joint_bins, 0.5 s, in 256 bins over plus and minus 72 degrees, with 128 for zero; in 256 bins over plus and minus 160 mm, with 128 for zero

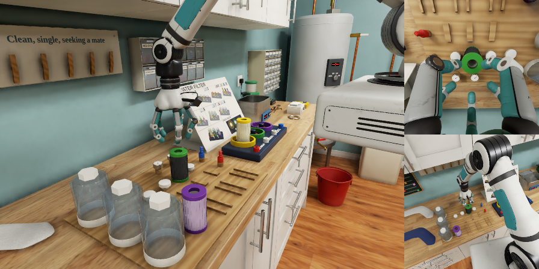R joints -19 41 97 0 42 -27, 595 180 159, 0 0 -100, 70 72 0, 70, tips 0 -43 146, 41 -13 146, 25 35 147, -25 35 147, -41 -13 147. Torso joints 889. Base. Camera 20 645 416, 66 -68 -33, -72 -69 -3

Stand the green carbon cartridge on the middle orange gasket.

127 127 132 128 126 128 114 128 128 128 128 128 128 128 128 128 128 128 128 128 128 128 128 128 128 128
